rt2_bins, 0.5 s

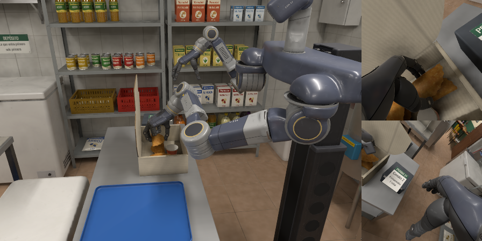R 308 -469 1148, 0 0 -100, 100 0 0, 96, tips 15 -12 123, 21 106 124, 4 106 125, -13 107 122, -28 104 102. L 466 -212 961, 3 -1 -100, -100 0 -3, 49, tips 15 -12 124, 24 -77 125, 7 -76 125, -10 -43 56, -22 -42 51. Base. Camera 480 814 1496, -10 -91 -41, -99 11 0

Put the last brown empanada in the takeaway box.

0 128 128 128 128 128 128 0 128 128 128 128 128 128 128 128 128 128 128 128 128 128 128 128 128 116 128 128 128 163 128 128 128 128 128 128 128 128 128 128 128 128 128 128 128 128 128 128
